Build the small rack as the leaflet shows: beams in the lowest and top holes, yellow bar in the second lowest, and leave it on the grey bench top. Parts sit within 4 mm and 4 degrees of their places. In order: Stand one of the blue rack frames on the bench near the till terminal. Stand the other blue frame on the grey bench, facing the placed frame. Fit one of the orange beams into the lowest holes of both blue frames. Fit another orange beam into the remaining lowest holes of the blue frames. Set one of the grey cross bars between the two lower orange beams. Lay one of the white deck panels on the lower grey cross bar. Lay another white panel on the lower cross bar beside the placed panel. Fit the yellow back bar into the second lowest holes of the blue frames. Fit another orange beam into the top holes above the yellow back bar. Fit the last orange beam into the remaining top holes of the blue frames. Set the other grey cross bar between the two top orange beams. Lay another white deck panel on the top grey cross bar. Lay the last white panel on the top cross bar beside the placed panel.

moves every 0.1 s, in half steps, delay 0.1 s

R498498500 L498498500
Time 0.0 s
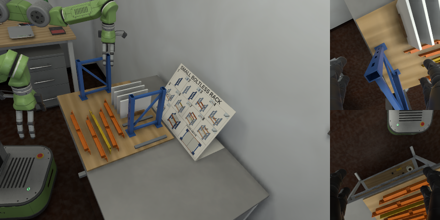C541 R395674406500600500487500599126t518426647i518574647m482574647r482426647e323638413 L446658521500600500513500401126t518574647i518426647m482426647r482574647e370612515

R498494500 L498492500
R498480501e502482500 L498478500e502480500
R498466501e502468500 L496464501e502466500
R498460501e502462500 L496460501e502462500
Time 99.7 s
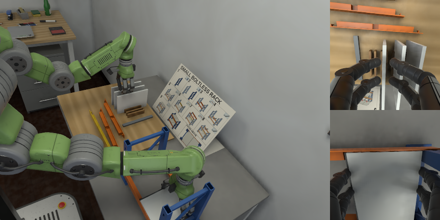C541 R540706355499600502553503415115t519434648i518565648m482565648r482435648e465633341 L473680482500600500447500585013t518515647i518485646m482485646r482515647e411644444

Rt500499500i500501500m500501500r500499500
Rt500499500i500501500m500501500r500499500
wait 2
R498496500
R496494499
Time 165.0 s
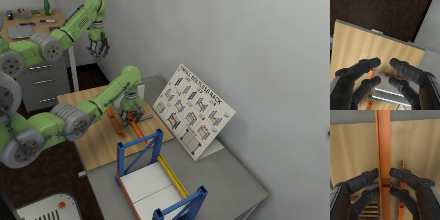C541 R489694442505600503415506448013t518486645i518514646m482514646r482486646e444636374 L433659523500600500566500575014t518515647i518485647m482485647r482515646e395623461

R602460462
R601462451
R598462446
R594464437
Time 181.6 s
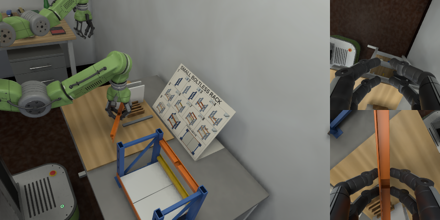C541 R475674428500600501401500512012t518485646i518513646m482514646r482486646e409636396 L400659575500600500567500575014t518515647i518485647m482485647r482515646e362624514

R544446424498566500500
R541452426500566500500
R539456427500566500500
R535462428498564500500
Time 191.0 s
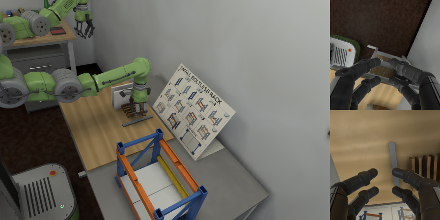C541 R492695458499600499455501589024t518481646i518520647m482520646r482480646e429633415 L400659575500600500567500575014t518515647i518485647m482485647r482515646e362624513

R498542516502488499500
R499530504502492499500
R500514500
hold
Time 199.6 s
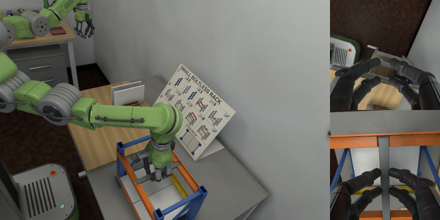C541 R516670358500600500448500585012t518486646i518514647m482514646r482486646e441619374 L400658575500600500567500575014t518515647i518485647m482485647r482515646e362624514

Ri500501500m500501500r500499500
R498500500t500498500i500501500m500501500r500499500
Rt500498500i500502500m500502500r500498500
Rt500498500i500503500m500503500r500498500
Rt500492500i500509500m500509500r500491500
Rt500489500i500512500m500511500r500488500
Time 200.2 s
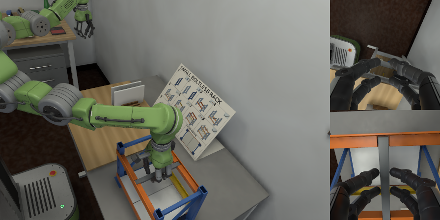C541 R516671358500600500448500585018t518483646i518517647m482517646r482484646e441619374 L400658575500600500567500575014t518515647i518485647m482485647r482515646e362624514

hold
hold
hold
Rm500501500
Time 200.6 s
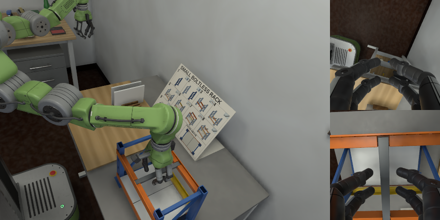C541 R516670358500600500448500585040t518472646i518528647m482527646r482472647e441619374 L400658575500600500567500575014t518515647i518485647m482485647r482515646e362624513

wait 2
R498496500
hold
R496488499
R496474501
R497464503
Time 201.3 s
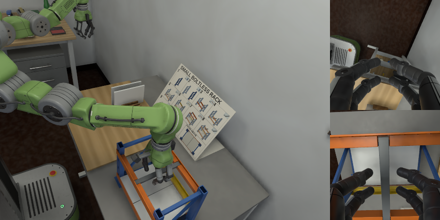C541 R516670358500600500448500585040t518472646i518528647m482528646r482472647e441618374 L400658575500600500567500575014t518515647i518485647m482485647r482515646e362624513

R499460510
R504464526
R509476548
R512486561
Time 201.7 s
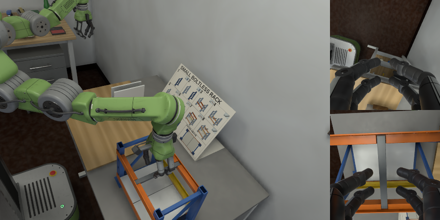C541 R516662360501600500448500585040t518472646i518528647m482528646r482472647e442615375 L400658575500600500567500575014t518515647i518485647m482485647r482515646e362624513

R510492558
R509494548
R506496534
R501498519
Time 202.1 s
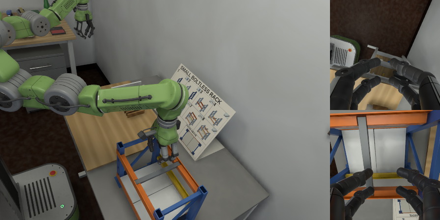C541 R519660372500600499448501585040t518472646i518528647m482528646r482472647e444614380 L400659575500600500567500575014t518515647i518485647m482485647r482515646e362624513

R498498508
hold
hold
hold
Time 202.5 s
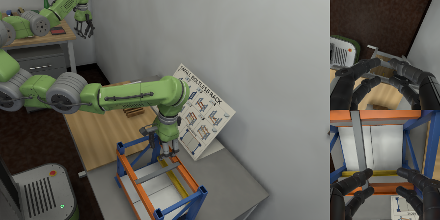C541 R520660375500600500448500585040t518472646i518528647m482528646r482472647e444614381 L400658575500600500567500575014t518515647i518485647m482485647r482515646e362624513

B497497500
B489487500
B479475500
B471465500
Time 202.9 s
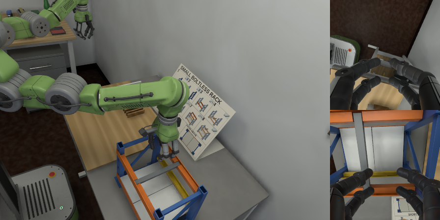C541 R519660373500600499448501585040t518472646i518528647m482528646r482472647e443614378 L400660572500600499567501575014t518515647i518485647m482485647r482515646e362624511

B468461499
B469462499
Re505484503 B475470499
B486483500
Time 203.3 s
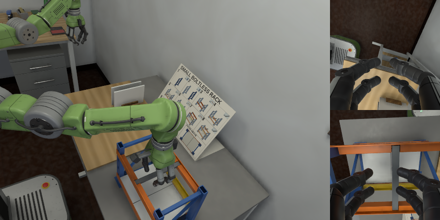C541 R516660348501600501448500585040t518472646i518528647m482528646r482472647e441614358 L397657548501600501567499574014t518515647i518485647m482485647r482515646e359624490

hold
hold
hold
hold
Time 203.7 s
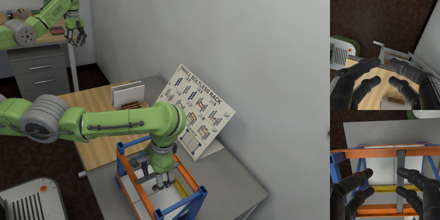C541 R516660348500600500448501585040t518472646i518528647m482528646r482472647e440613353 L397659548500600499567500575014t518515647i518485647m482485647r482515646e359624486

R496500483502500500500
hold
hold
hold
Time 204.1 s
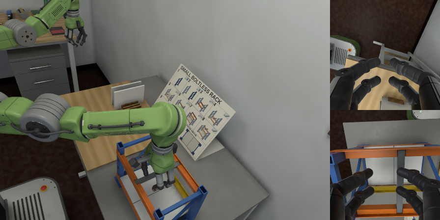C541 R516660346500600500448500585040t518472646i518528647m482528646r482472647e440613353 L397658546501600500567500575014t518515647i518485647m482485647r482515646e358624485

hold
hold
R496490517t500494500i500506500m500506500r500494500 L511504490500496500500
R493482529t500488500i500511500m500512500r500489500 L526504471500490500500
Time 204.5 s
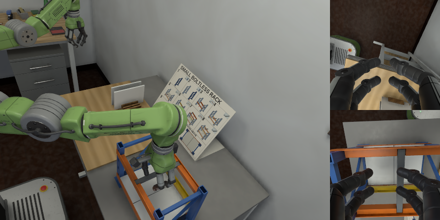C541 R516660347500600500448500585040t518472646i518528647m482528646r482472647e440612353 L397659547500600500566500575014t518515647i518485647m482485647r482515646e359624486

R496476540t500484500i500516500m500516500r500484500e501498511 L547508452500480500500e518502478
R498474547t500483500i500518500m500518500r500482500e507486522 L567512439500470500500e524502471
R502478540t500482500i500519500m500519500r500481500e505488514 L580518429500460500500e531506469
R503484528t500482500i500519500m500519500r500481500e507484514 L585520426500452500500
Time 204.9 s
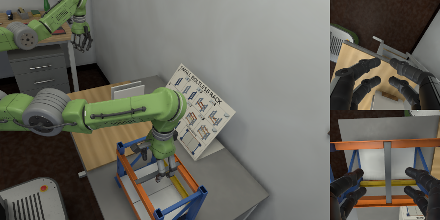C541 R516655356500600500448500585077t518453646i518546647m482545647r482454647e440611357 L409661536500600500553500585014t518515647i518485647m482485647r482515646e362624481

R500492515t500481500i500519499m500519500r500481500 L587520427500446500500
Rt500482500i500518500m500518500r500482500 L587518427500444498500
Ri500513499m500514499r500487499 L587520427499444498500
L588524429499442498500
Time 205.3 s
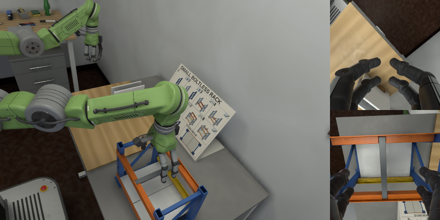C541 R516654359500600500448500585125t518429647i518570647m482570647r482430647e441609358 L428666521500600500516500599014t518515647i518485647m482485647r482515646e371629475

Rt500498500m500502500 L588528436500444500500
Ri500501500 L587532440500444500500
Rr500499500 L584530447500448498500
L576528453500456498500
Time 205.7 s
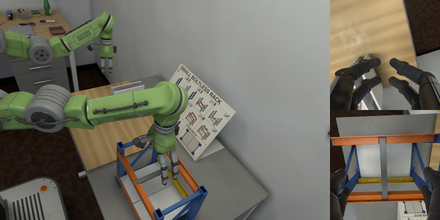C541 R516654359500600500448500585126t518426647i518574646m482574646r482427646e441609358 L448673507499600500475500597014t518515647i518485647m482485647r482515646e382633472

L563526464499464498500
L548524475499470496500
L531520485501478496500
R496496501 L514518493500486498500
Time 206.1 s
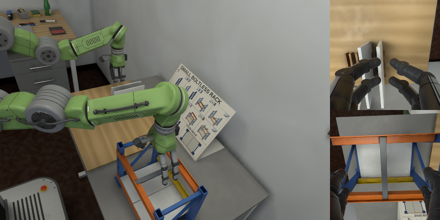C541 R516654359500600500448500585126t518426647i518574647m482574647r482426646e441609358 L461678500499600500452500587014t518515647i518485647m482485647r482515646e391631469

L502510499500492498500
L498504501
hold
Le501474502
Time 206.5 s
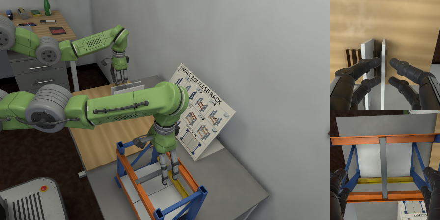C541 R516654359500600500448500585126t518426647i518574647m482574647r482426646e441609358 L463681499500600500447500585014t518515647i518485647m482485647r482515646e392631468

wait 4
L494498500
R494496500
Le501474502
R496498499
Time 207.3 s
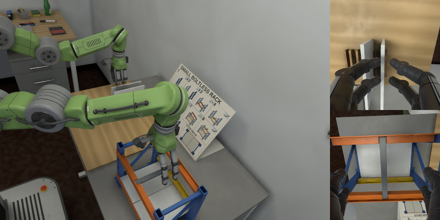C541 R516654359500600500448500585126t518426647i518574647m482574647r482426646e441609358 L462681499500600500447500585014t518515647i518485647m482485647r482515646e392632468

hold
hold
L499508498498500500500
L499520496
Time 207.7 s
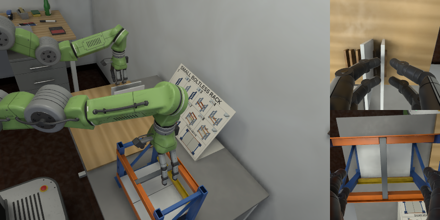C541 R516654359500600500448500585126t518426647i518574647m482574647r482426646e441609358 L462681499500600500447500585014t518515647i518485647m482485647r482515646e392631468

L497528497
L497528497
L497524497
L498516500
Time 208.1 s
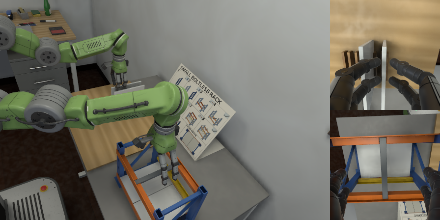C541 R516654359500600500448500585126t518426647i518574647m482574647r482426646e441609358 L462686499500600499447500585014t518515647i518485647m482485647r482515646e392632468

L496508499
L496502501
hold
hold
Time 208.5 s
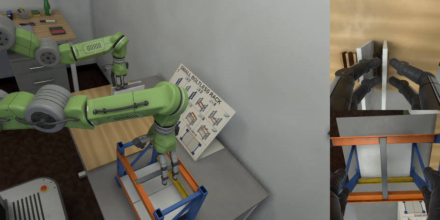C541 R516654359500600500448500585126t518426647i518574647m482574647r482426646e441609358 L463689498500600500447500585014t518515647i518485647m482485647r482515646e391633468

hold
Lt500494500i500506500m500505500r500495500
hold
Lt500494500i500506500m500506500
Lt500499500i500506500m500506500r500495500
Lt500498499i500503499m500503499r500498500
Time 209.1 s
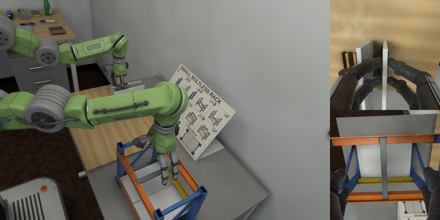C541 R516654359500600500448500585126t518426647i518574647m482574647r482426646e441609358 L463689498500600500447501585005t518510647i518489648m482489647r482511647e391633468

Lt500489494i500516492m500515492r500486493
Lt500479489i500527484m500526484r500473484
Lt500474485i500534478m500533478r500466478
hold
Lt500476486r500468480
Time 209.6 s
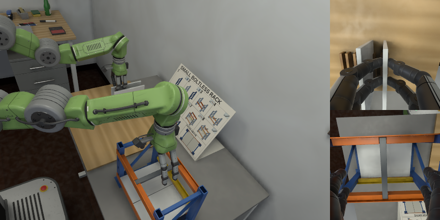C541 R516654359500600500448500585126t518426647i518574647m482574647r482426646e441609358 L463689498500600499447501585001t518509646i518491646m482492646r482509646e391633468

Lm500532480
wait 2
L496482499
L496464501
L496452501502502500500
L496444501503506503500
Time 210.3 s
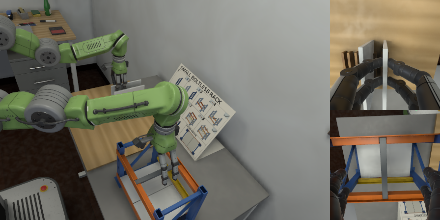C541 R516654359500600500448500585126t518426647i518574647m482574647r482426646e441609358 L463685498500600499447501585001t518509646i518491646m482491646r482509646e392633468

L491430502513516507500
L485416502520526509500
L480416497526534511500
L480426491526536511500
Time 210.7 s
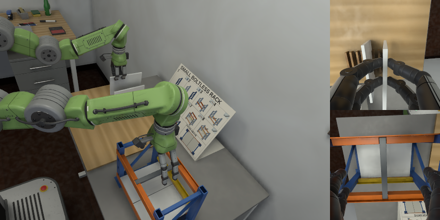C541 R516654359500600500448500585126t518426647i518574647m482574647r482426646e441609358 L461671499497600508457491590001t518509646i518491646m482492646r482509646e394629466

L483444485524532510500
L486460482523528508500
L488472481521526505500
L491478479520524503500
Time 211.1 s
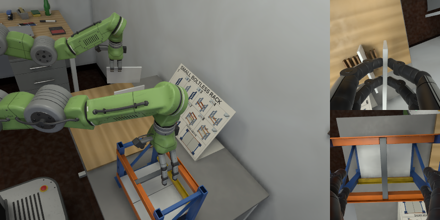C541 R516654358500600500448500585126t518426647i518574647m482574647r482426646e441609358 L458659497495596527480473594001t518509646i518491646m482492646r482509646e392627460

L492484473518522502500
L494488467518522502500
L495492462522526502500
L496498451525530498500
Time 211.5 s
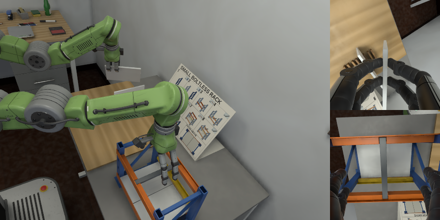C541 R516654359500600500448500585126t518426647i518574647m482574647r482426646e441609358 L457655492498591541497459591001t518509646i518491646m482491646r482509646e389630453

L496506441528534497500
L498512434530536495500
L499516432531538493500
R495498505500498500500 L499518430529538491500
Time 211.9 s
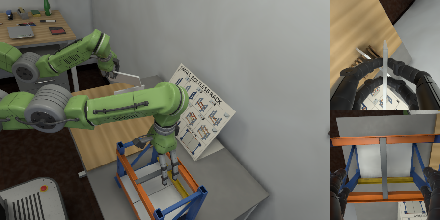C541 R516654358500600500448500585126t518426647i518574647m482574647r482426646e441609358 L458656480512581557518442579001t518509646i518491646m482491646r482509646e381640443

R485496517500494500500 L497522431528536488500
R473494532500486500500 L497526431526536486500
R455494557503472503500 L497528431524536486500
R440492576505458505500 L499528432525536484500
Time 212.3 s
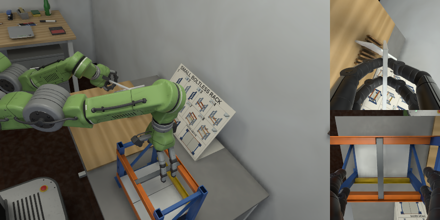C541 R514653362500600500444500583126t518426647i518574647m482574647r482426646e438609360 L459661465535566566532425558001t518509646i518491646m482491646r482509646e367650436

R431490586507446506500 L499530432523536481500
R430490590506438508500 L497532431521536481500
R434490589506436510500 L499532430519534480500
R439492586505436512500 L500534428518534478500
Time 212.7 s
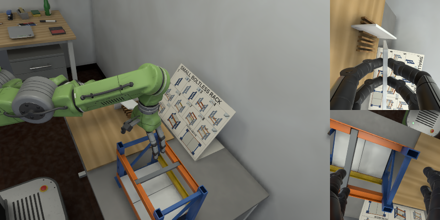C541 R501652379495600503417495556126t518426647i518574647m482574647r482426646e429608365 L460667450559549564534413535001t518509646i518491646m482491646r482509646e353657435

R446498583503436511500 L500536428516532477500
R455506581503438511500 L499534432513530481500
R466518576501442511500e511522538 L499530438511526482500e476500506
R477532568500448508500 L499526446508520485500e485498502
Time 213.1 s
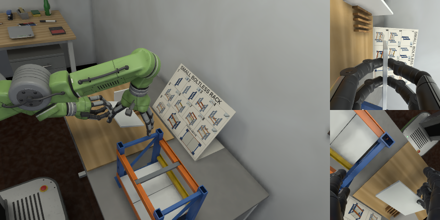C541 R489652397487599501402487513126t518426647i518574647m482574647r482426646e425603372 L461674434579532553527405517001t518509646i518491646m482491646r482509646e343661436

R486548563500450508500 L500520461505514489500e494500500
R492560556500450508500 L501514473504510493500e498504500
R495560544500456506500 L500504485
R494556532501466504500
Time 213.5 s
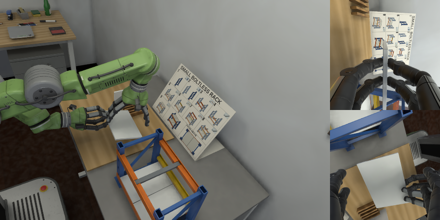C541 R486661410480598494405479475126t518426647i518574647m482574647r482426646e429609380 L461678425587523544521403510001t518509646i518491646m482491646r482509646e341660437

R494542517500478502500
R494528507500486500500
R496512501500492500500
R496504499
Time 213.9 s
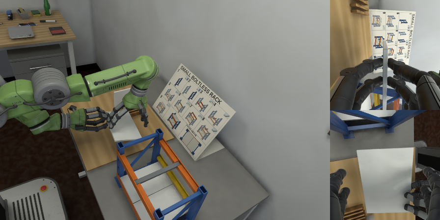C541 R485671415479597489413477458126t518426647i518574647m482574647r482426646e430613384 L461678424587523544520403510001t518509646i518491646m482491646r482509646e341661437

hold
hold
hold
hold
R492510498 Le500512500
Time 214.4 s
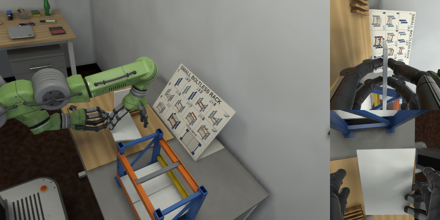C541 R485672414479597489413476456126t518426647i518574647m482574647r482426646e431614384 L462678424587523544520403510001t518509646i518491646m482491646r482509646e341661437

R489522495500500502500
R487530495
R489526495 L498498500
R488524497
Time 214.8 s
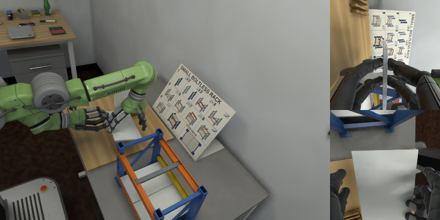C541 R484677414478597489413475457126t518426647i518574647m482574647r482426646e430617383 L462678424587523544520403510001t518509646i518491646m482491646r482509646e341662437

R492518498
R496510499500500500500
hold
hold
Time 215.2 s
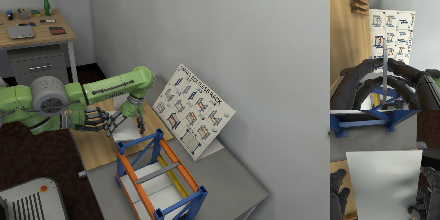C541 R483680413478597489413475457126t518426647i518574647m482574647r482426646e429620383 L461678424587523544520403510001t518509646i518491646m482491646r482509646e341662437

Rt500503500i500497500m500497500r500503500
Rt500509500i500491500m500492500r500509500
Rt500512500i500488500m500488500r500512500
Rt500504501i500497501m500497501r500504501
Rt500507502i500487503m500487503r500513503
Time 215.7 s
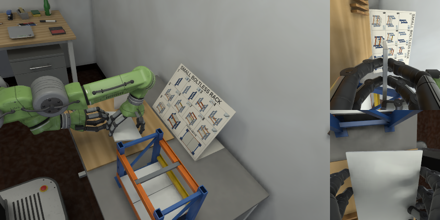C541 R483680413478597489413475457116t518434646i518566646m482566647r482434646e429620383 L462678424587523544520403510001t518509646i518491646m482492646r482509646e341662437

Rt500516503i500473504m500473504r500527504
Rt500522503i500465503m500465503r500535503
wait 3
Lt500488494i500519491m500517492r500482491
L496498499t500499500i500501500m500501500r500499500
L494498499t500501500i500499500m500499500r500501500
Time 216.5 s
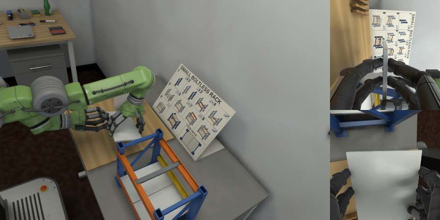C541 R483680413478597489413475456113t518435648i518564648m482564648r482435647e429620383 L462678424587523544521403509002t518509646i518491646m482491646r482509646e341662437

L492496498t500501500i500499500m500499500r500501500
L481494493t500502499i500499499m500499499r500501499
L466490487t500502499i500498499m500499499r500502499
L457488489t500503499i500497499m500498499r500503499
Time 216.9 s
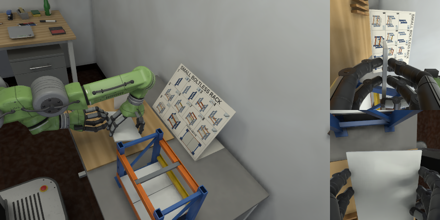C541 R483680413478597489414475456113t518435648i518564648m482564648r482435647e429620383 L460678423587523544520403510007t518511647i518488647m482488647r482511646e340662437

L457488499500496502500t500502500m500497500r500502500
L458490518496488507500r500502501
R498494500 L461492540490480514500t500501501
R500478498500506500500 L464494561487472517500r500501501
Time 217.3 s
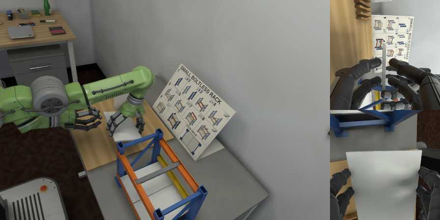C541 R483680413478597489413475457113t518435648i518564648m482564648r482435647e429620383 L451676423585525547522403512012t518514646i518486646m482486646r482514646e336662439

R501456496500512498500 L467496574486468521500
R506426491501522496500 L470502577484466523500
R510404484501532494500 L477504575481464520500
R518400469502542492500 L486504573481464520500
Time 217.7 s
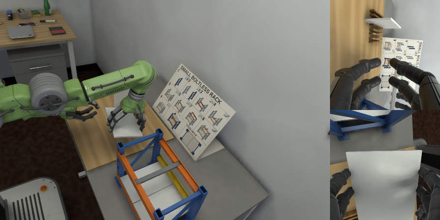C541 R484672412478597491410477464113t518435648i518564648m482564648r482435647e429615382 L444676438569542559532409527013t518515647i518485646m482486646r482515647e335661440

R524412454502548492500 L493504570479464519500
R533432436500550494500 L498504565477462517500
R542454422498552493500 L505502561478462515500
R550476407498554491500 L512500557476464514500
